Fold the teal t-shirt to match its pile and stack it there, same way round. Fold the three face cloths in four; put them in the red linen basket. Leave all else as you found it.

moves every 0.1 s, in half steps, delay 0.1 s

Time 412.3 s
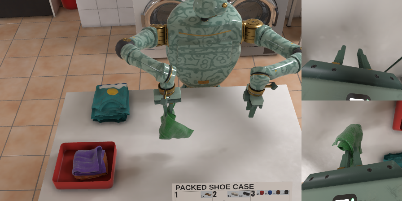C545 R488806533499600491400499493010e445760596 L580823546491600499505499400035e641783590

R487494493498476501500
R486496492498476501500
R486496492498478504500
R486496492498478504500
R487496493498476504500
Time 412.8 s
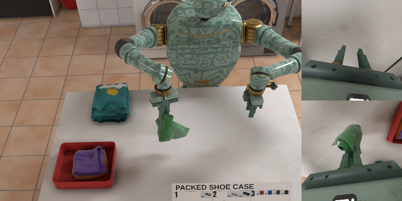C545 R484805531499599489404496472010e444759597 L580823546491600499505499400035e641783590

R487496493498476501500
R487496493498478501500
R491498496498486501500
R497498499
hold
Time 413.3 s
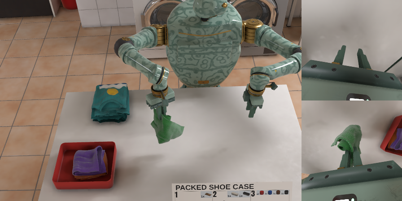C545 R481805529500599488411494455010e444759597 L580823546491600499505499400035e641783590

hold
hold
hold
hold
B500499500
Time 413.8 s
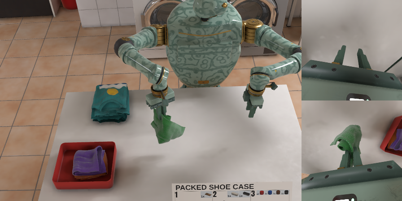C545 R481805529500599488411494455010e444759597 L580823546491600499505499400035e641783590

B500495500
B500486500
B500476500
B499467501
B499460501
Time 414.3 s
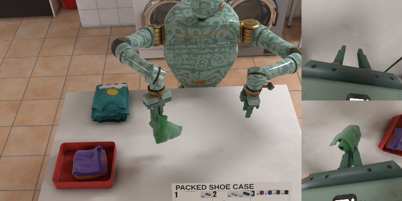C545 R476804529499599488411494455010e438759597 L575823546491600499505499400035e636783590

B499453501
B499446501
B499441501
B499438501
B499437501
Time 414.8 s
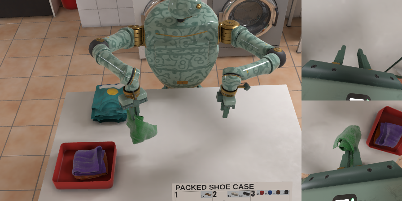C545 R449805530500599488411494454010e411759599 L548823548491600499505499400035e609783592

B499437501
B500437501
B500439501
B499443501
B499448501
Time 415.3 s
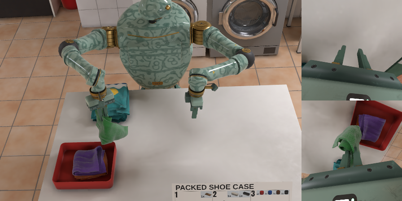C545 R415805532500599488411494454010e377759600 L514823549491600499506499400035e575783594

B499455501
B499462501
B499470500
B500479500
B500489500
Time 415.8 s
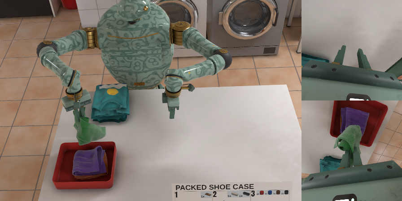C545 R392805533500599488411494454010e354759601 L491823551492600499506499400035e552783595

hold
hold
hold
hold
hold
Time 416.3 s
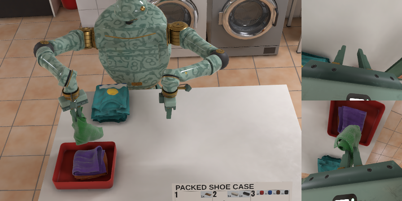C545 R390805533500599488412494454010e352759601 L489823551491600499506499400035e549783595

hold
hold
hold
hold
hold
